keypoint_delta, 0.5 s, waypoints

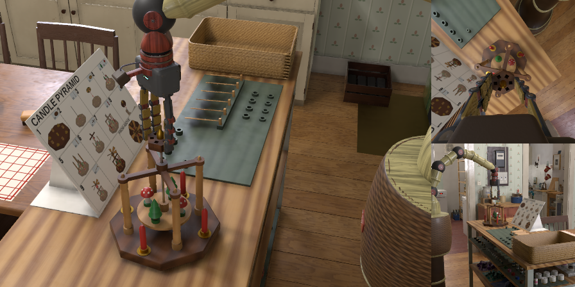R -108 626 930, -1 100 1, 61 1 -79, 53. Base. Camera 907, 1 57 82, 100 -2 0

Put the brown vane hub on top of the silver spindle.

R500508500490499515511500487 B500500501
